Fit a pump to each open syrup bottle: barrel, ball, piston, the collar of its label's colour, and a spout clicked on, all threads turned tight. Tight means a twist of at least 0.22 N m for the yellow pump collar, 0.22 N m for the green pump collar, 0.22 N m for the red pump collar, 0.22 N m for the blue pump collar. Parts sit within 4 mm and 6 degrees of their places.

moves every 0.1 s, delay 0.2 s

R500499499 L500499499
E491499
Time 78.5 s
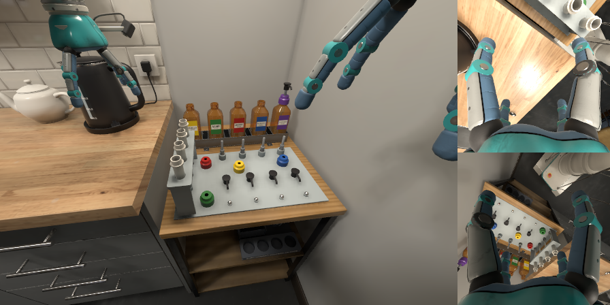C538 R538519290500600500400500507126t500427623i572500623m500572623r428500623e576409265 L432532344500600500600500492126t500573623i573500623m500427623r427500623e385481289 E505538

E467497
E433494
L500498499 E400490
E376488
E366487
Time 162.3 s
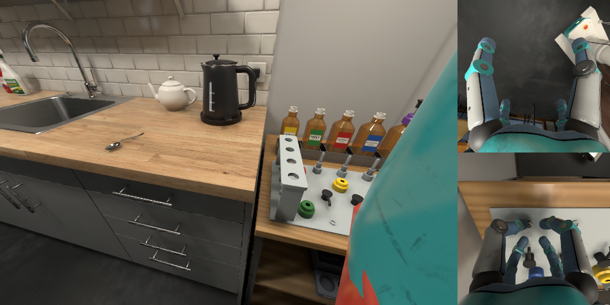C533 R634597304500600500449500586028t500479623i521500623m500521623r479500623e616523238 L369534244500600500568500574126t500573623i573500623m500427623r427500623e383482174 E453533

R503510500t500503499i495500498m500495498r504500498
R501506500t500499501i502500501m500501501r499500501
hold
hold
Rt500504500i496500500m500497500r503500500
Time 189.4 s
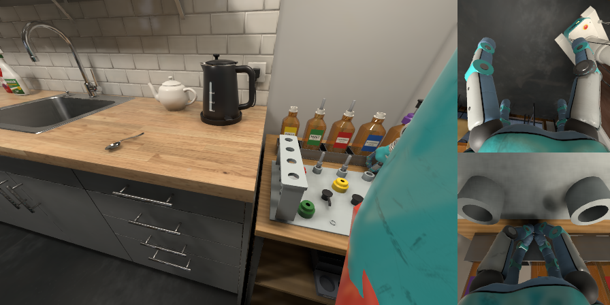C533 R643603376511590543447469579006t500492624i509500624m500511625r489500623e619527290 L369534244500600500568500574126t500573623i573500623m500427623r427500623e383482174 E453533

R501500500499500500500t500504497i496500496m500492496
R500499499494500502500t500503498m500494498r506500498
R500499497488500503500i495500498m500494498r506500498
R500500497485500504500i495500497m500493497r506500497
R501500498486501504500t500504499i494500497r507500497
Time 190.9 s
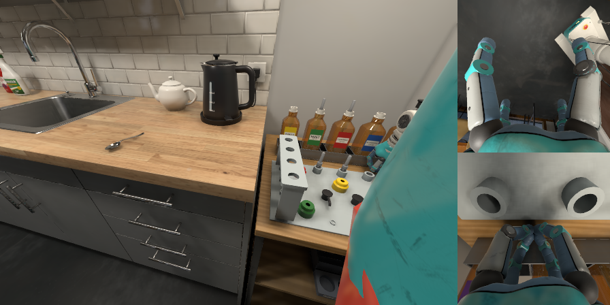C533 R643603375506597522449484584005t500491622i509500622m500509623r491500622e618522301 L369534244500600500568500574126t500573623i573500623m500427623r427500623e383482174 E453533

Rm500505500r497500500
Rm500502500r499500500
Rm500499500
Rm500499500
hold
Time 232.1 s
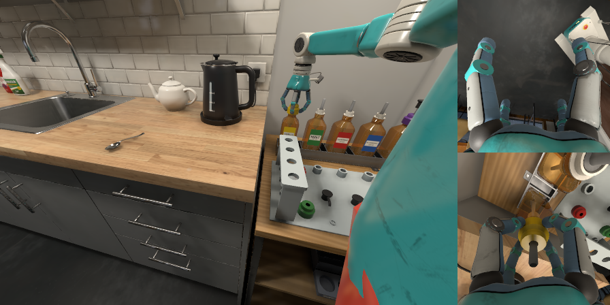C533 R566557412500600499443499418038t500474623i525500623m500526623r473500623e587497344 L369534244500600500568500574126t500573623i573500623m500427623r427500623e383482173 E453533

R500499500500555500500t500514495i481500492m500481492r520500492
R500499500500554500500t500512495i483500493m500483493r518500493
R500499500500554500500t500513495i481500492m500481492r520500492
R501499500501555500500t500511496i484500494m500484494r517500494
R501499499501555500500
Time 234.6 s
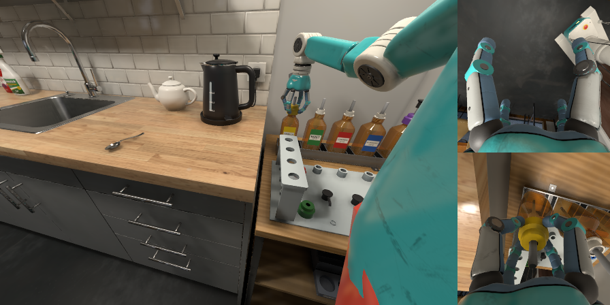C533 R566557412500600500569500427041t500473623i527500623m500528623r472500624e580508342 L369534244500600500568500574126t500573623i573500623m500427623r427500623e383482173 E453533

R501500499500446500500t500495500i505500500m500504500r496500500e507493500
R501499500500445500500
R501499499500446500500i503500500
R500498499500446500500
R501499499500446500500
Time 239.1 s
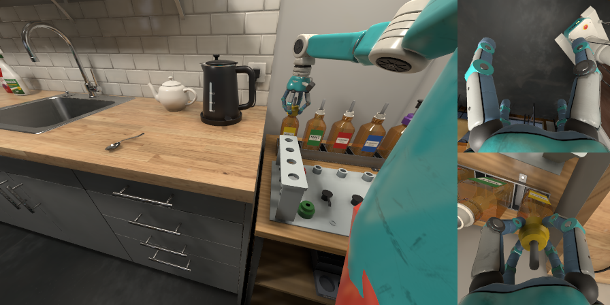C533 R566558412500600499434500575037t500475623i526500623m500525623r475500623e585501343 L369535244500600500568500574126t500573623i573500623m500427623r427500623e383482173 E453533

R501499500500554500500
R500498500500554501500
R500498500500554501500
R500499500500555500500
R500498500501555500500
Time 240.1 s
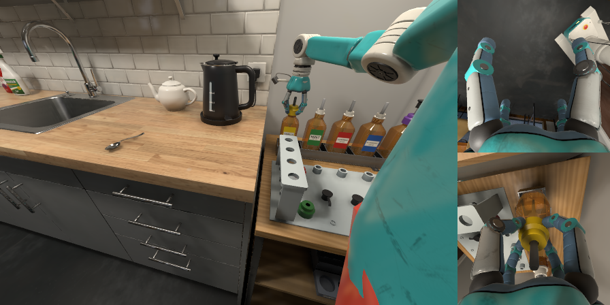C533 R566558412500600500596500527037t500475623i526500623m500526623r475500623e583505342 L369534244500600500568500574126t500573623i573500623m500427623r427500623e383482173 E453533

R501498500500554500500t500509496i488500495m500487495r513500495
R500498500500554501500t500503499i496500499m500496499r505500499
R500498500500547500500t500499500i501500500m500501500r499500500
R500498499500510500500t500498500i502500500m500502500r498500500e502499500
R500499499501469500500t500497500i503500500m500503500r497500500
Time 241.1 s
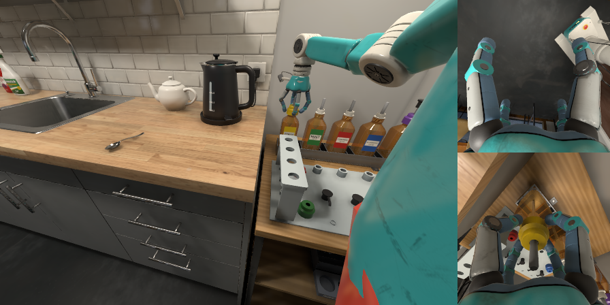C533 R566558413500600500600500490050t500468623i532500623m500531624r469500624e582506342 L369534244500600500568500574126t500573623i573500623m500427623r427500623e383482173 E453533

R501499499500446500500
R501499499500446500500
R501498500499446500500
R501499499499446500500
R500499499500445500500
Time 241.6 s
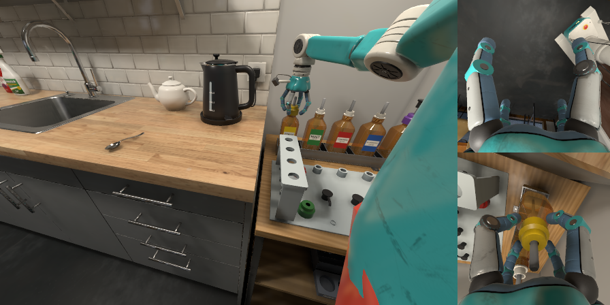C533 R566558413500600500561500579054t500467623i533500623m500534624r466500624e584504342 L369534244500600500568500574126t500573623i573500623m500427623r427500623e383482173 E453533

R501499499501446500500
R501498500500446500500
R501499499500446500500
R500499500500445500500
R501499499500445500500
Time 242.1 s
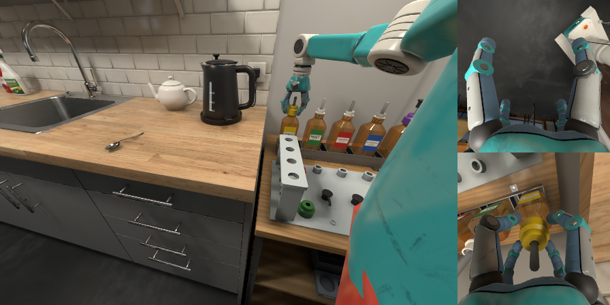C533 R566558413499600500466500594054t500467623i533500623m500534624r466500624e585501343 L369534244500600500568500574126t500573623i573500623m500427623r427500623e383482173 E453533

R501498500500446500500
R501498499500446500500
R500498499500446500500e502493501
R500499499500446500500
R501498500501445500500
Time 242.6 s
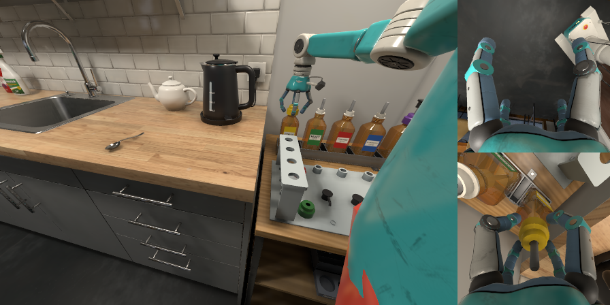C533 R566558412499600499402499521054t500467623i533500623m500534624r466500624e586500343 L369534244500600500568500574126t500573623i573500623m500427623r427500623e383482173 E453533

R501499499500446500500
R501499499500446500500
R500499500500446500500
R501499500500445500500t500504500i495500500m500495500r505500500
R501498500500445500500t500505500i494500500m500494500r506500500
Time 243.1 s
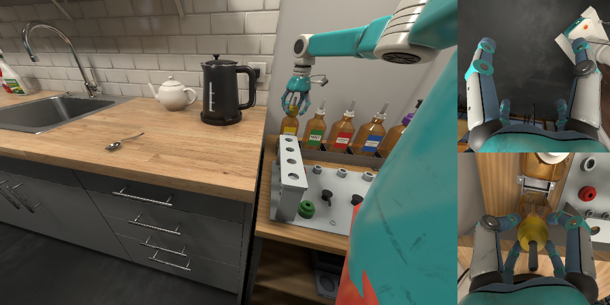C533 R566558412500600499430499428054t500467623i533500623m500534624r466500624e586497343 L369535244500600500568500574126t500573623i573500623m500427623r427500623e383482173 E453533

R501498499501449500500t500505500m500494500r506500500
R500499499501468500500t500505500i494500500m500494500r506500500
Rt500505500i494500500m500494500r506500500
Rt500501500i494500500m500494500r501500500
Rt500504499i494500498m500494498r507500498
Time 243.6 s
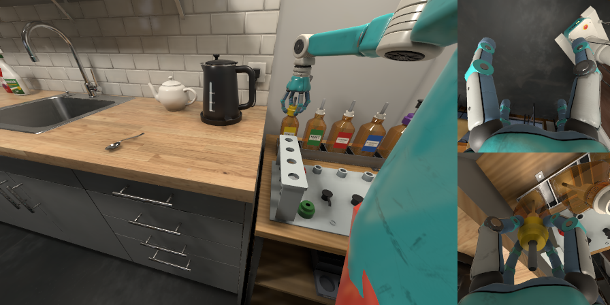C533 R566558413500600500502500400042t500472624i527500624m500527624r472500624e587496344 L369534244500600500568500574126t500573623i573500623m500427623r427500623e383482173 E453533

Rt500510496i486500494m500486494r516500494
R500499500500504500500t500516494i479500490m500479490r523500490
R500499500500522500500t500513495i483500492m500483492r519500492
R501499500500541500500
R501498500500551500500r518500493
R501498500500553500500
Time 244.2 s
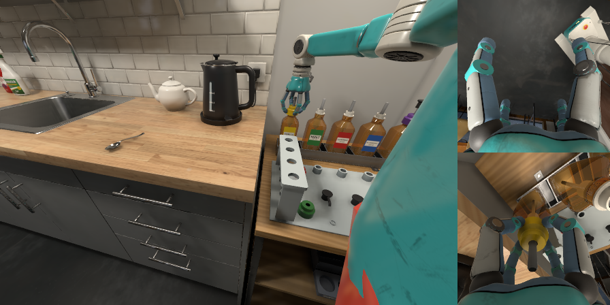C533 R566558413500600500489500401038t500474623i525500623m500525623r474500623e586497344 L369534244500600500568500574126t500573623i573500623m500427623r427500623e383482173 E453533

R501499499500553500500
R501499499500553500500
R500499499500553500500t500513495i482500493m500482493r519500492
R501498500500554500500i482500492m500482492
R501498500500554500500i481500492m500481492r520500491e500500499
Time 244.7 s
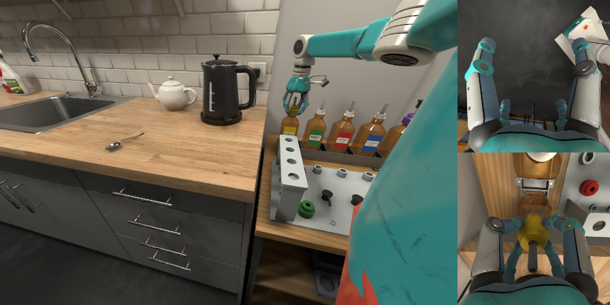C533 R566558413500600500412500453038t500474623i525500623m500525623r474500623e586498343 L369534244500600500568500574126t500573623i573500623m500427623r427500623e383482173 E453533

R501498500500553501500t500514494
R500498499500553501500
R500498499500553500500
R500498500500553500500i480500491m500480491r521500491
R500498500501554500500
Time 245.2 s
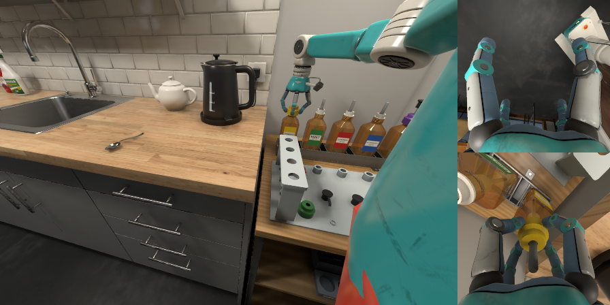C533 R566558413499600499412500548038t500474623i525500623m500525623r474500623e585499343 L369534244500600500568500574126t500573623i573500623m500427623r427500623e383482173 E453533

R501498499501553500500t500515494i479499491m500479491r522499490
R501498499500553500500i479499490m500479490
R500498500500553501500t500516493i477499489m500477489r524499489
R500498500500550500500
R500498499500532500500i478499490m500479490r524499489
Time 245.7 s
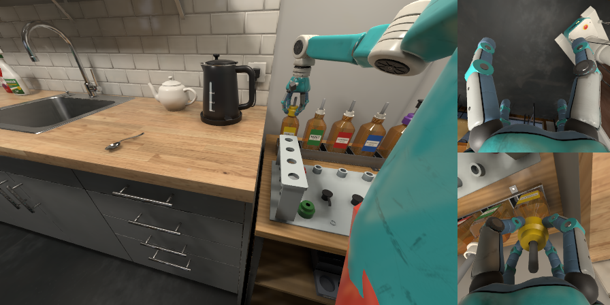C533 R566559412500600500491500600038t500474623i525500623m500525623r474500623e585502343 L369534244500600500568500574126t500573623i573500623m500427623r427500623e383482173 E453533

R500498500501513500500i478499490r524499489
hold
hold
Rt500513495i483499493m500484493r519499492
Rt500504499i494500498m500494498r507500498
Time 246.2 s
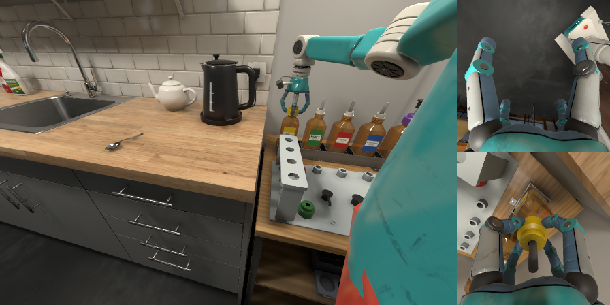C533 R566558413500600500536500593037t500474623i524500623m500524623r474500623e584503342 L369534244500600500568500574126t500573623i573500623m500427623r427500623e383482173 E453533

Rt500499500i501500500m500501500r499500500
Rt500498500i502500500m500502500r498500500
Rt500497500i503500500m500503500r497500500
R501499499t500496500i504500500m500504500r497500500
Rt500494499i507500500m500507500r494500499
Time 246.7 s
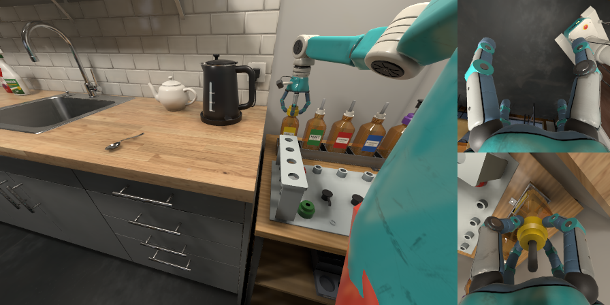C533 R566558413500600500537500593041t500471623i526500623m500526623r472500624e584503342 L369534244500600500568500574126t500573623i573500623m500427623r427500623e383482173 E453533

Rt500497499r496500499
Rt500499500
Rr499500500
R500497499500499500500
R500489499500495500500
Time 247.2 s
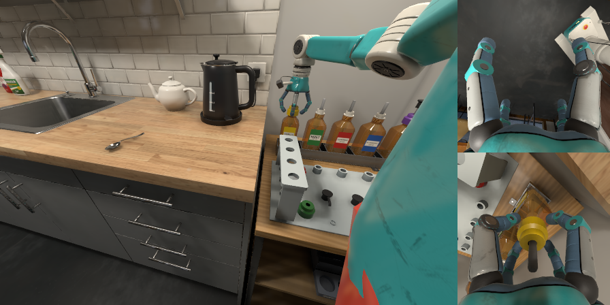C533 R566558413500600501538500593053t500466623i533500623m500533623r467500623e584503342 L369534244500600500568500574126t500573623i573500623m500427623r427500623e383482173 E453533

R501479499500491500500
R501469499500486500500
R502463498499484500500t500499500m500501500
R507461494499488500500
R514465487500493500500t500498500i501500500m500502500r499500500e525483493
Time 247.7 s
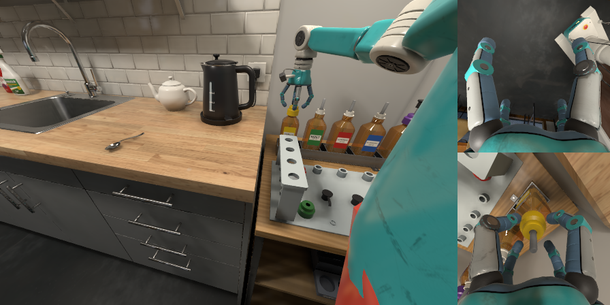C533 R566551412500600501526499597053t500467623i534500623m500533623r466500623e586500343 L369534244500600500568500574126t500573623i573500623m500427623r427500623e383482173 E453533

R525480476500494500500t500499500m500501500
R535493466500492501500t500498500i502500500m500502500r498500500
R538499463499491501500t500499500
R539499463499491500500t500498500i502500500m500502500r498500500
R538501463499491500500t500499500
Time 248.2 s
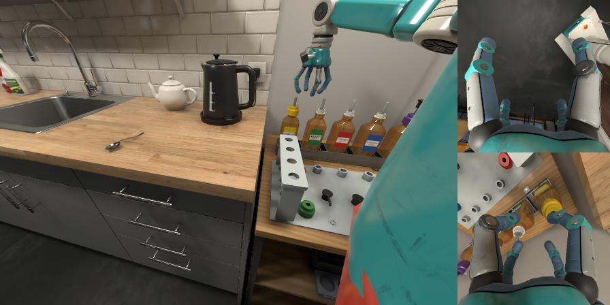C533 R576537403500600501508499600056t500465623i534500623m500535623r465500623e602493336 L369534244500600500568500574126t500573623i573500623m500427623r427500623e383482173 E453533

R539503463499491500500t500499500i502500500m500502500r498500500
R539507463499491500500t500499500
R538512464500491500500m500501500
R536519467500491500500
R534525469499491500500
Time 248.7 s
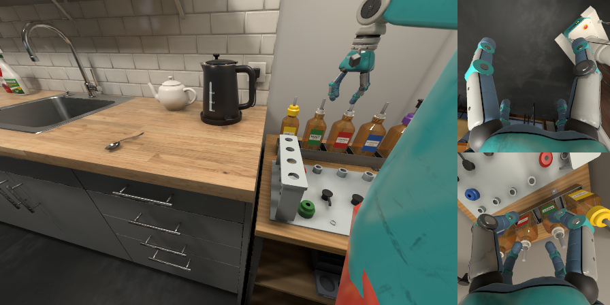C533 R597538384499600500491500600060t500463623i537500623m500537623r463500623e622493317 L369534244500600500568500574126t500573623i573500623m500427623r427500623e383482174 E453533

R531531471499491500500
R529535473500491500500
R528536474500491500500
R528536474500491500500
R528537474500491500500
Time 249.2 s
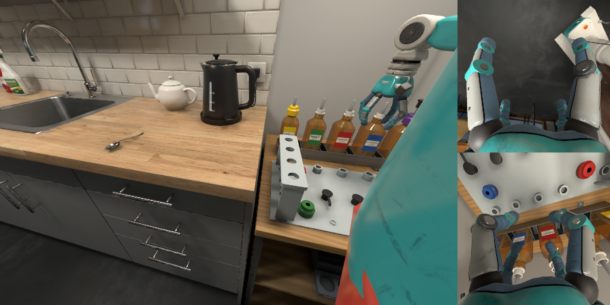C533 R615553367499600500475500597061t500463623i537500623m500537623r463500623e631500297 L369534244500600500568500574126t500573623i573500623m500427623r427500623e383482173 E453533

R528537474500491500500
R527536474500492500500
R527536475500492500500
R526537477500492500500
R523537479501493500500
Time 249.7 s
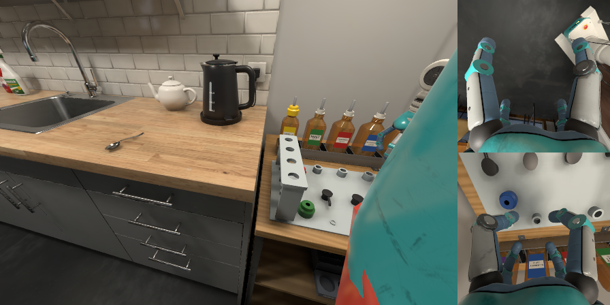C533 R630573353499600500459500591061t500463623i537500623m500537623r463500623e633506283 L369534244500600500568500574126t500573623i573500623m500427623r427500623e383482174 E453533

R515530486501495500500
R508521492500497499500
R503510498
hold
hold
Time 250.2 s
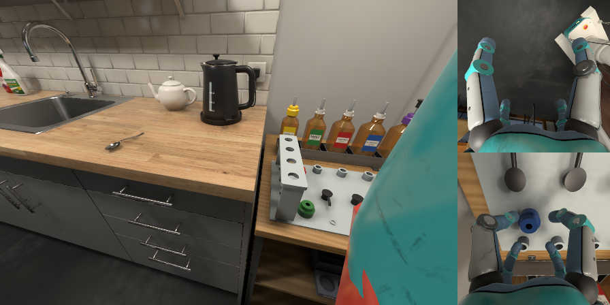C533 R640590344500600500449500586061t500463623i537500623m500537623r463500623e631511277 L369534244500600500568500574126t500573623i573500623m500427623r427500623e383482174 E453533

hold
R503504501t500501500m500499500r501500500
R505510502i499500500
R505515502501500500500t500506499i492500499m500492499r508500499
R503517501t500501500i499500500m500499500r501500500
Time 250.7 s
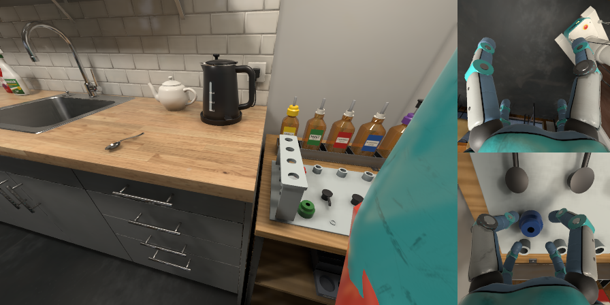C533 R641593344500600500449500586061t500463623i537500623m500537623r463500623e631512278 L369534244500600500568500574126t500573623i573500623m500427623r427500623e383482174 E453533

R502516500
R501512500
R501506500500500499500
R500501500
hold
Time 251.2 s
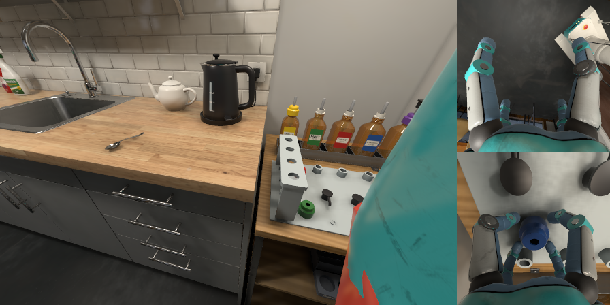C533 R642601344500600501449499586057t500465623i535500623m500535623r465500623e628517280 L369534244500600500568500574126t500573623i573500623m500427623r427500623e383482173 E453533

Rt500504500i496500500m500496500r504500500
Rt500505500
Rt500505500i495500500m500495500r505500500
Rt500505500i496500500m500496500r505500500
Rt500505500i496500500m500496500r504500500
Rt500505500i496500500m500496500r504500500
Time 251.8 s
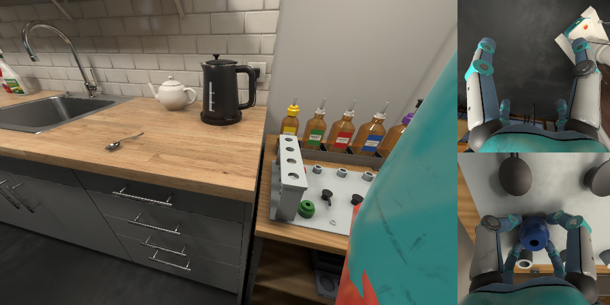C533 R642601345501600501449500586050t500469623i532500623m500532623r468500623e628517281 L369534244500600500568500574126t500573623i573500623m500427623r427500623e383482173 E453533

Rt500505500i496500500m500496500r504500500
Rt500505500i496500500m500496500r504500500
Rt500500499i496500500m500501500r504500500
Rt500502500i499500500m500498500r501500500
Rt500510496i487500495m500486495r513500495
Rt500519491i476500488m500474488r524500488
R500497500t500524487i469500482m500467482r531500482
R500488500t500522488i470500483r530500483
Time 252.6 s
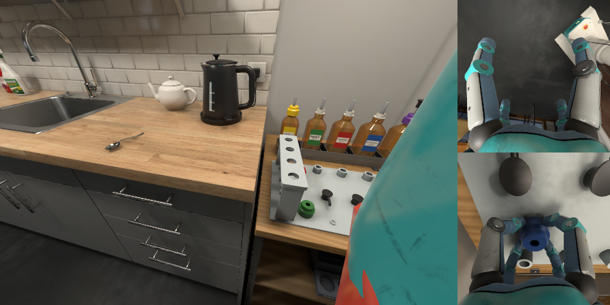C533 R642601345501600501449500586039t500475623i527500623m500528623r474500623e628517281 L369534244500600500568500574126t500573623i573500623m500427623r427500623e383482173 E453533

R500477500i471500484m500469483
R500462501500499500500r529500484
R500451504500497500500
R499449512500492500500
R498452521500487501500
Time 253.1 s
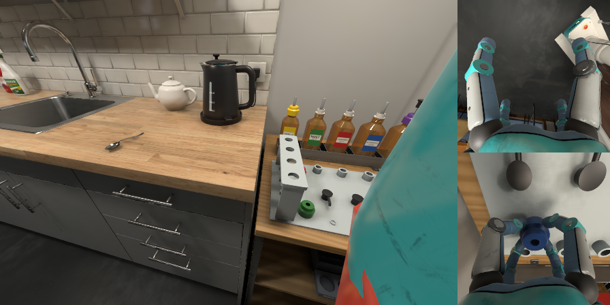C533 R642592345501600501448500586036t500477622i525500622m500527623r475500622e631512278 L369534244500600500568500574126t500573623i573500623m500427623r427500623e383482173 E453533

R497457527500484501500
R497461530500482500500
R498463531500481499500
R498463531500481500500
R497463531500481500500
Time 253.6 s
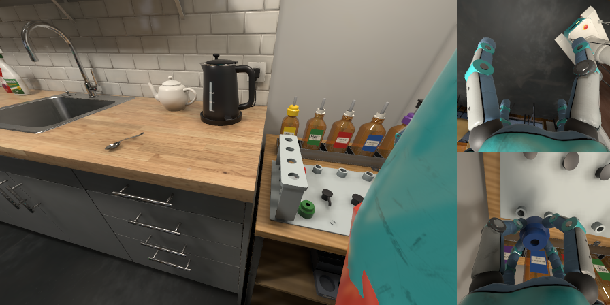C533 R640567356500600501429499571036t500477622i525500622m500527623r475500622e635499286 L369534244500600500568500574126t500573623i573500623m500427623r427500623e383482173 E453533

R497463531500481500500
R498463531500481499500
R498464531500481499500
R498466533500481500500
R497470534500482500500
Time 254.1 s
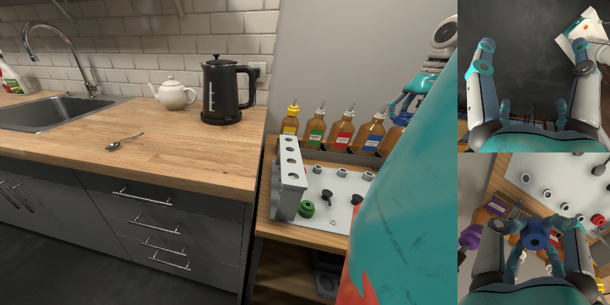C533 R639548373500600501409500541036t500477622i525500622m500527623r475500622e632489302 L369534244500600500568500574126t500573623i573500623m500427623r427500623e383482173 E453533

R497479537500482499500
R497487538500482499500
R499494532501486499500
R501499522501491500500
R501501511
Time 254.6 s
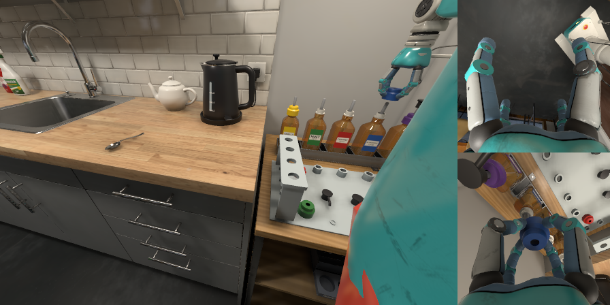C533 R637536393500600500400500508036t500477622i525500622m500527623r475500622e619482323 L369534244500600500568500574126t500573623i573500623m500427623r427500623e383482173 E453533

hold
R500499500500500499500
R500499499
hold
hold
